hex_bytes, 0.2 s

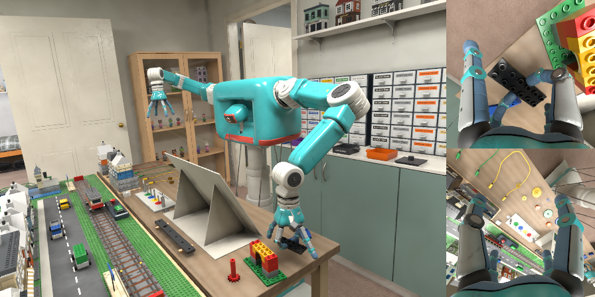R -351 116 1506, 0 100 -1, 57 -1 -82, 126, tips 0 -73 123, 72 0 123, 0 72 123, -72 0 123. L 160 466 724, 0 100 -1, -76 -1 -65, 27, tips 0 21 111, 82 0 119, 0 -20 110, -77 0 121. Base. Camera 1269, -2 22 98, 100 8 0

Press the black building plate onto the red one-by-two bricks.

8008008008008008000008008008008008008008008008008008008007E281F7747E67FC838E6D800800800800800800800800800800800800800800800
